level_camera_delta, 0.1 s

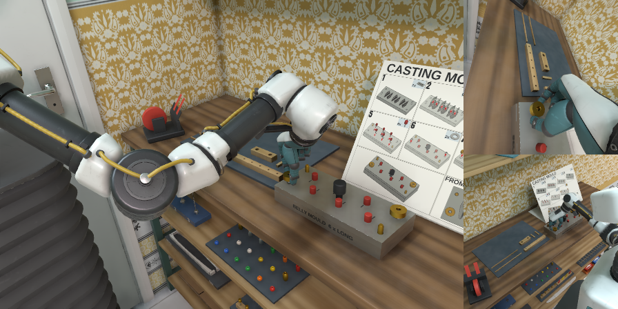R 86 455 709, 0 100 2, -15 -2 99, 15, tips 15 26 124, 15 67 125, 7 44 66, -10 42 59, -22 41 54. Base. Camera 522, -5 48 87, 99 10 0

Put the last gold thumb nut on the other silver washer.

R500500500500500500505t492497500i507502500m500500502r500499502l500499502 B500500500
